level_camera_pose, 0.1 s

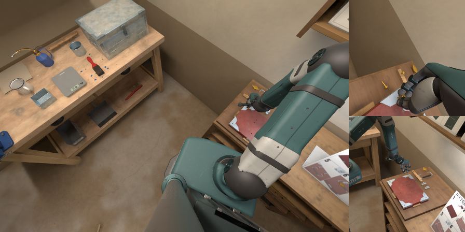R 472 803 387, 13 99 -6, 39 1 92, 4, tips 15 36 124, 24 53 126, 6 56 125. Camera 907, 0 93 36, 100 0 0
R618701347513599494539501592004t500500500i500500500m500500500

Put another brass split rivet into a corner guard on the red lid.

R606701332513599493537502593000t501506498i499497499m500496498
